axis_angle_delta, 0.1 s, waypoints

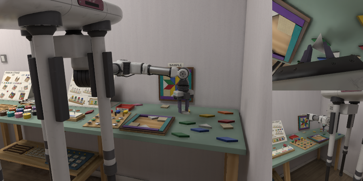R 656 -365 83, 0 0 -100, 69 -72 0, 37. Base. Camera -584 -583 479, 90 38 -21, 38 -93 -4

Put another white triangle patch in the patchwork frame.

position: -1.4 2.1 -0.1; rotation: 0.04 0.03 -1.00 9.1; gripper: 3.2
base: 0.0 0.0 0.0
